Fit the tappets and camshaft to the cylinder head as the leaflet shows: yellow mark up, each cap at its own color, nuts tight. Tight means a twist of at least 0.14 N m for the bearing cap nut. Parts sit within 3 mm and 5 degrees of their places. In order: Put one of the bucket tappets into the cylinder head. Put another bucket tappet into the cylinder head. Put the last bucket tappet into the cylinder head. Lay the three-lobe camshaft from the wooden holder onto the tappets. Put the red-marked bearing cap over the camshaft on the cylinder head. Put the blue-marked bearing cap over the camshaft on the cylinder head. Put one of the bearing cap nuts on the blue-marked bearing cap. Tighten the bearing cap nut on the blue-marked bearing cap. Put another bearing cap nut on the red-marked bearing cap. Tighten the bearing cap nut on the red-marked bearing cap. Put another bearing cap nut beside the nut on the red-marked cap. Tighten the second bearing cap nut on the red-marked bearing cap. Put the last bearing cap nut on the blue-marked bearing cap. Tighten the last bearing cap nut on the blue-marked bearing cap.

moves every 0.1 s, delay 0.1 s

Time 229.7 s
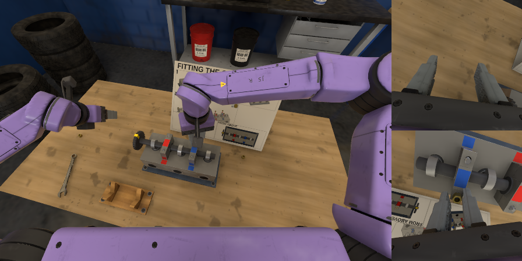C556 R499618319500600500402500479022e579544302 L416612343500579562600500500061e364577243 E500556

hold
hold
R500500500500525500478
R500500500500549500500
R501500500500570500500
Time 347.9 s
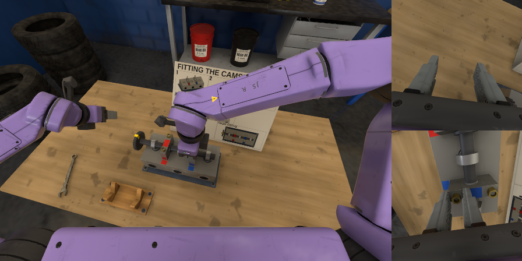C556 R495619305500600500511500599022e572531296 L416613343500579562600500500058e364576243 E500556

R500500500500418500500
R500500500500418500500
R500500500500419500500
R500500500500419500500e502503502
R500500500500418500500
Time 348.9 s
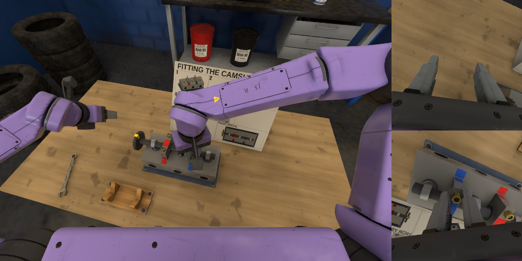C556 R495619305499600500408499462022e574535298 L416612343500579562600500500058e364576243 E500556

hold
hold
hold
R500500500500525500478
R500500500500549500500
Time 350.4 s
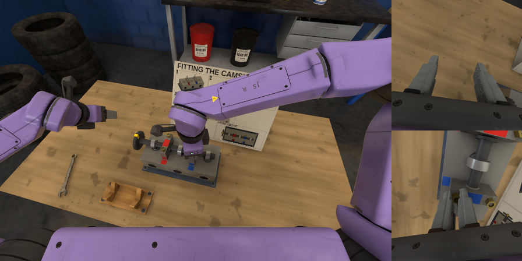C556 R495618305500600500485500599012e572531296 L416612343500579562600500500058e364576243 E500556

R499500501500582500500
R499500501500581500500
R500500501500581500500e495491493
R500500501500581500500
R500500501500582500500
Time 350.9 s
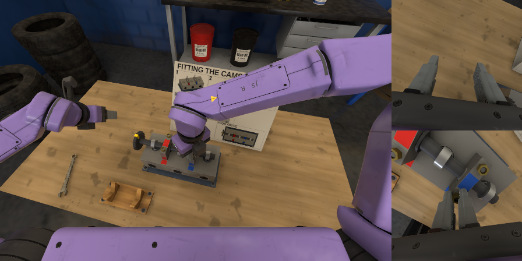C556 R495619305500600500581500559012e571529294 L416612343500579562600500500058e364576244 E500556

R500500501500582500500
R500500501500582500500e492488491
R500500501500582500500
R500500501500582500500
R500500501500582500500
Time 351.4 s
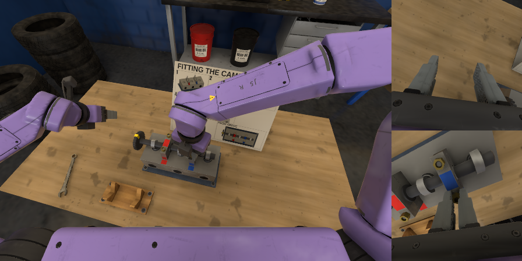C556 R495619305500600500584500446012e568525291 L416612343500579562600500500058e364576244 E500556

R501500501500582500500
R501500501500577500500e488486487
R501500501500557500500
R501500501500530499510
R501500501500490499500
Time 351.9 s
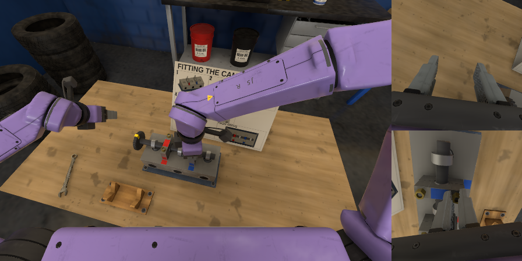C556 R495619305499600500502500400018e565520287 L416613343500579562600500500058e364576243 E500556

R500500500500457500500
R500500500500434500500
R500500500500423500500
R500500500500420500500e509512510
R500500500500419500500
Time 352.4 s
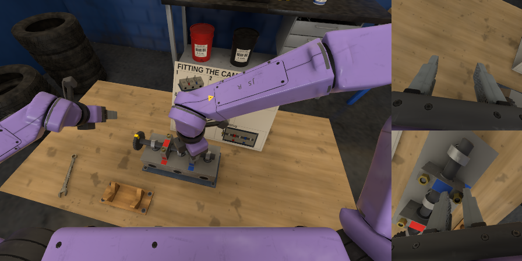C556 R495619305500600500559500420022e567522289 L416613343500579562600500500058e364576243 E500556

R500500500500419500500
R500500500501418500500
R501500500500418500500
R500500500500418500500e506508506
R501500500500419500500
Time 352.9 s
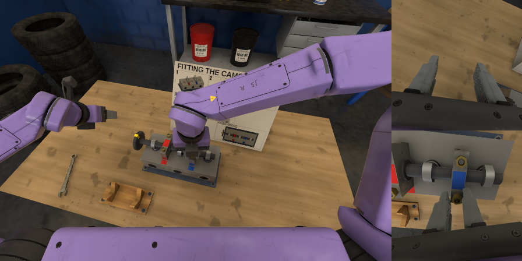C556 R495619305500600500599500516022e570527293 L416612343500579562600500500058e364576243 E500556

R500499500500419500500
R500500499500419500500
R500500500500418500500
R500500500500418500500e503506504
R500500500500418500500
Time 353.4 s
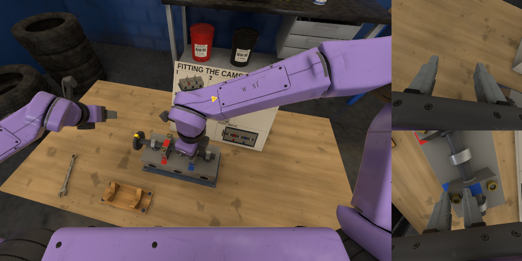C556 R495619305500600500532500595022e572530295 L416612343500579562600500500058e364576243 E500556

R500500500500418500500
R500500500500418500500
R500500500500419500500
R500500500500419500500e502504502
R500500500500419500500
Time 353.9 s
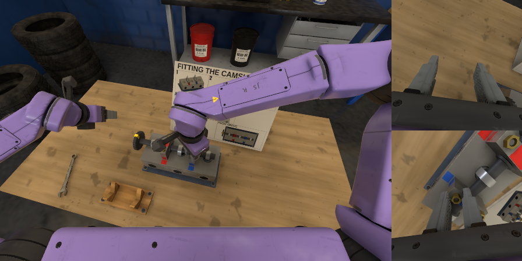C556 R495619305500600500431500572022e573533297 L416612343500579562600500500058e364576243 E500556

R500500500500418500500
R500500500500418500500
R500500500500422500500
R501500500500443500500
R500500500500466500500
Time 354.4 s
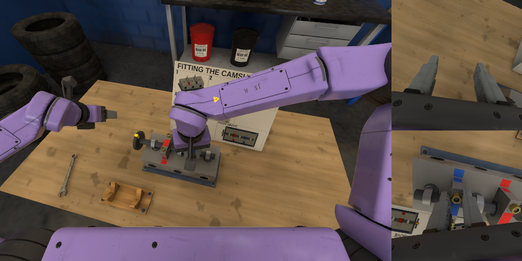C556 R495619305500600500404500474022e574534298 L416612343500579562600500500058e364576243 E500556

hold
hold
hold
hold
R501500500500524500478e498495498
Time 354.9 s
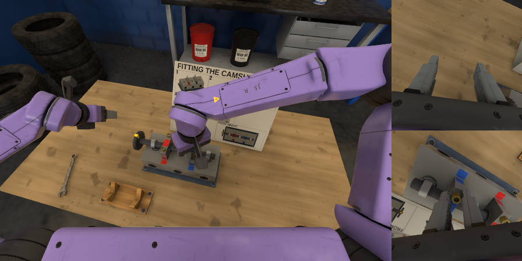C556 R495619305500600500411500455022e574535298 L416612343500579562600500500058e364576243 E500556

R501500500500549500500
R501500500500570500500
R500500500500578500500
R500500500500580500500
R500500500500581500500
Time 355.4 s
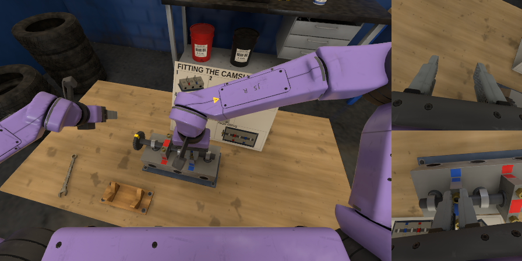C556 R495619305500600500403500522012e574534298 L416613343500579562600500500058e364576243 E500556

R500500500500582500500e497494496
R500500500500582500500
R499500500500581500500
R499500500500581500500
R499500500500581500500e497493496
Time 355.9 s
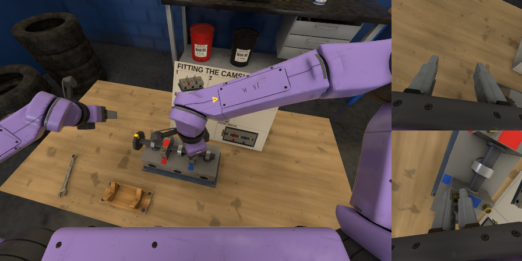C556 R495619305500600500475500597012e572532297 L416612343500579562600500500058e364576243 E500556

R499500500500582501500
R499500501500582500500
R499500501500582500500
R499500501500582500500e495491494
R499500501500581500500
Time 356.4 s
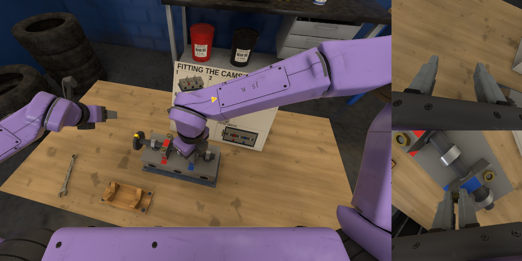C556 R495619305500600500574500567012e571530295 L416612343500579562600500500058e364576244 E500556

R499500502500581500500
R500500502500581500500
R500500502500582500500e493488491
R500500502500582500500
R500500502500582500500
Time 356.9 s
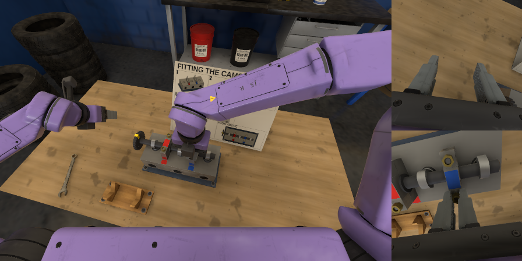C556 R495619305500600500594500466012e569526293 L416612343500579562600500500058e364576244 E500556

R501500502500582500500
R501500502500582500500
R501500501500578499500
R501500501500557499500e490489489
R501500501500530499510
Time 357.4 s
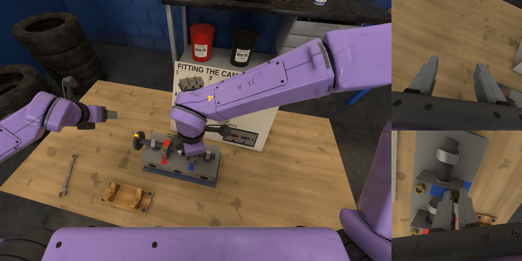C556 R495619305499600500514500401012e566522289 L416613343500579562600500500058e364576243 E500556

R501500501500490499500
R501500500500457500500
R501500500500434500500
R501500500501423500500
R500500500501420500500e508511510
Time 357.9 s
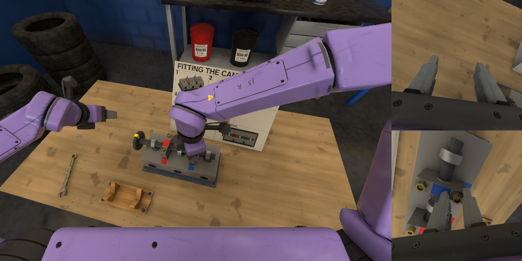C556 R495619305500600500532500405022e566522289 L416612343500579562600500500058e364576243 E500556

R500499500501419500500
R500499500500418500500
R500500500500418500500
R500500500500418500500e505509507
R500500500500419500500
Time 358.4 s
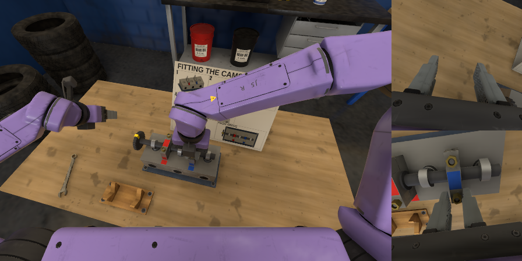C556 R495619305500600500600500494022e570527293 L416612343500579562600500500058e364576243 E500556

R500500500500419500500
R500500500500418500500
R500500500500418500500
R500500500501418500500
R500500500500419500500e503505503
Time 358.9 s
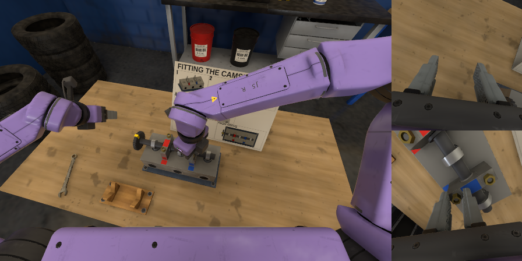C556 R495619305500600500551500586022e572530295 L416613343500579562600500500058e364576243 E500556

R500500500500419500500
R500500500500419500500
R500500500500418500500
R501500500500418500500
R501500500500418500500
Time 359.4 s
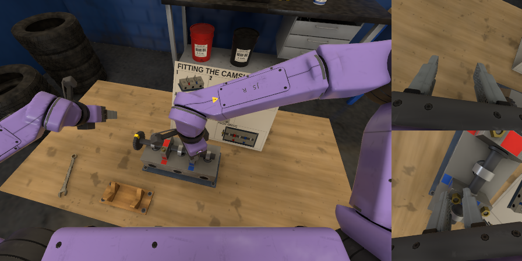C556 R495619305500600500448500585022e573533297 L416612343500579562600500500058e364576243 E500556

R500500500500418500500e501502501
R500500499500418500500
R500500499500419500500
R500500500500423500500
R500500500500443500500
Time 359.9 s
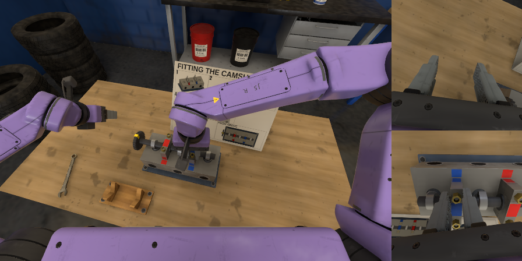C556 R495619305500600500400500493022e574534298 L416612343500579562600500500058e364576243 E500556

R500500500500466500500
hold
hold
hold
hold
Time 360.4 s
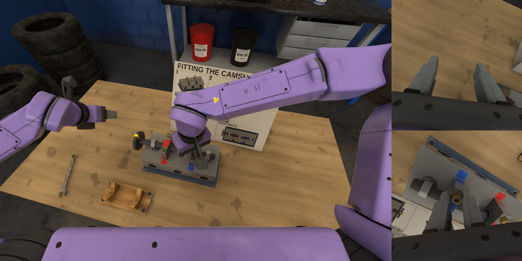C556 R495619305500600500411500455022e574535298 L416612343500579562600500500058e364576243 E500556

R501500500500524500478
R500500500500547500500
R500500500500567500500e498495497
R500500500500575500500
R500500500500578500500
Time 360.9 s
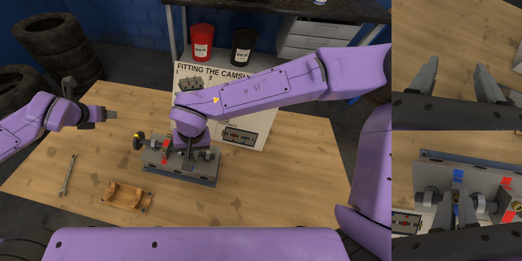C556 R495619305500600500400500499012e574535298 L416612343500579562600500500058e364576243 E500556

R500500500500579500500
R500500500500580500500
R500500500500580500500
R500500500500580500500e497493497
R500500500500579500500
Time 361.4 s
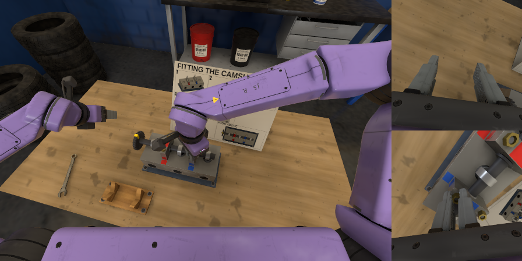C556 R495619305500600500450500587012e573533297 L416612343500579562600500500058e364576243 E500556

R500500501500579500500
R500500501500579500500
R500500501500579500500e496493495
R500500501500580500500
R500500501500580500500
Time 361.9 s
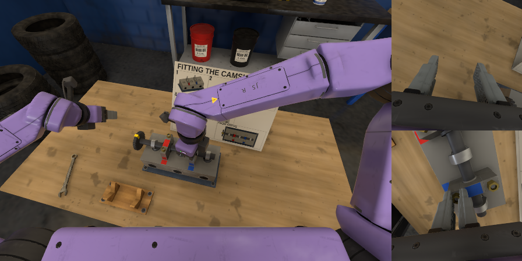C556 R495619305500600500551500586012e572531296 L416613343500579562600500500058e364576244 E500556

R500500501500580500500
R500500501500579500500e494491493
R500500501500575500500
R500500501500556500500
hold
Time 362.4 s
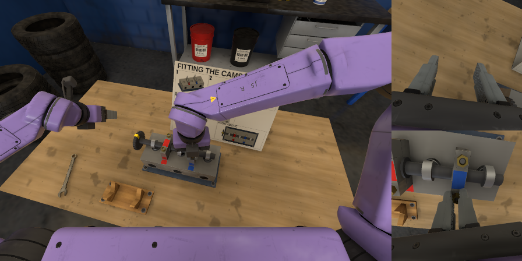C556 R495619305500600500600500499012e570528294 L416612343500579562600500500058e364576244 E500556

hold
hold
hold
hold
R500500501500507500500
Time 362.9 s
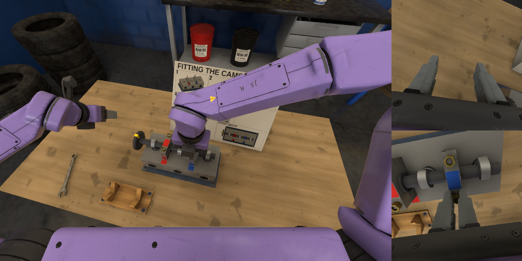C556 R495619305500600500598500479012e570527293 L416612343500579562600500500058e364576244 E500556

R500500501500514500500
R500500501500520500500
R500500501500523500500
R500500501500523500500
R500500501500524500500
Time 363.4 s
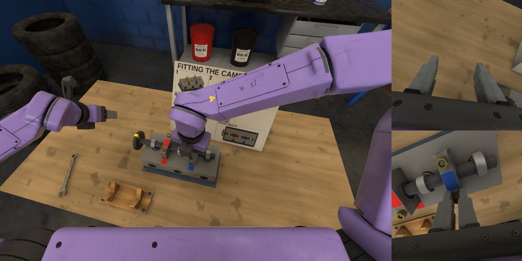C556 R495619305500600500591500460012e569526293 L416612343500579562600500500058e364576244 E500556

R500500501500524500500
R500500501500524500500
R500500501500524500500
R500500501500524500500
R500500501500524500500
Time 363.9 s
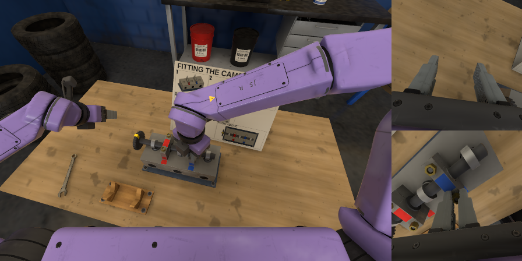C556 R495619305500600500576500435012e568525292 L416612343500579562600500500058e364576244 E500556

R500500501500523500500e496494496
R500500501500520500500
R500500500500495500500
hold
hold
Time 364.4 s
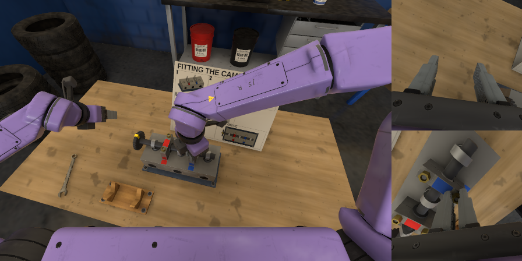C556 R495619305500600500558500419012e567524291 L416612343500579562600500500058e364576244 E500556

hold
hold
R500500500500499500510
R500500500500499500500
hold
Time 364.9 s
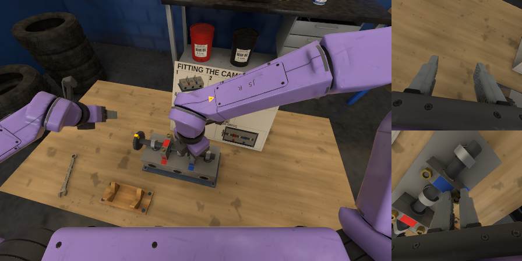C556 R495619305500600500566500425022e568524291 L416612343500579562600500500058e364576243 E500556

hold
hold
hold
R500490500500500501500
R500478500501500503500
R500461501504500508500
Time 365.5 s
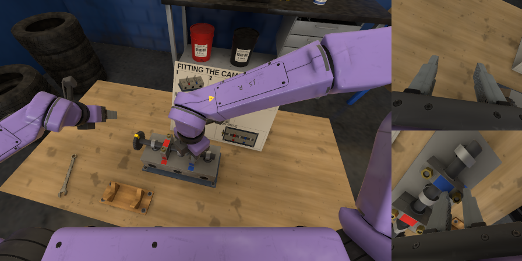C556 R495619305500600500566500425022e568524291 L416612343500579562600500500058e364576243 E500556

R501449501506500514522
R502439502509500520500
R502433502510500523529
R502430502510500524500
R502429502510500524504
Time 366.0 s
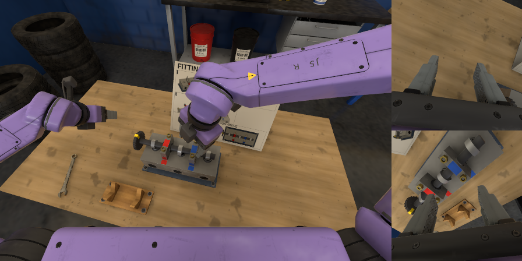C556 R495597306478597510564522426066e584521283 L416612343500579562600500500058e364576243 E500556

R502431502510500523500
R502435502509500522500
R502447502507500518500
R502460502505500514500
R501476501
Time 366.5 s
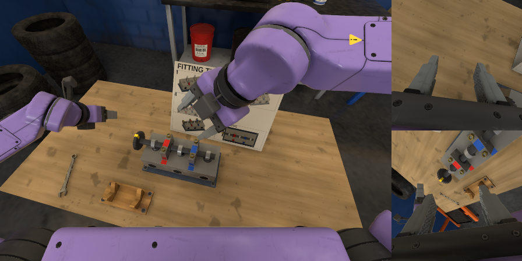C556 R496574306453586520555546430070e602526272 L416612343500579562600500500058e364576243 E500556

R500487501502500504500
R499495500
hold
hold
hold
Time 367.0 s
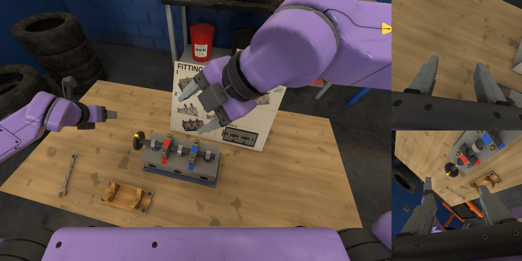C556 R496568307447582523551552432070e606527270 L416612343500579562600500500058e364576243 E500556

hold
hold
hold
hold
hold
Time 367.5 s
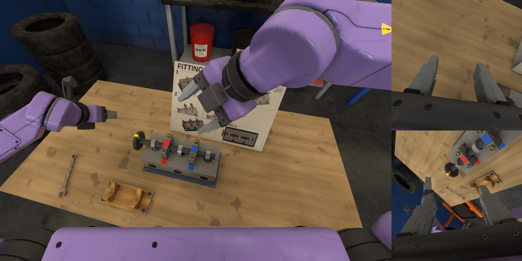C556 R496568307447582523551552432070e606527270 L416612343500579562600500500058e364576243 E500556

hold
hold
hold
hold
hold
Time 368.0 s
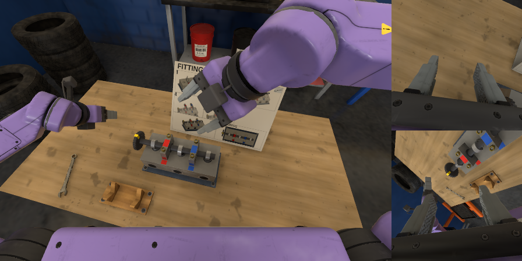C556 R496568307447582523551552432070e606527270 L416612343500579562600500500058e364576243 E500556

done
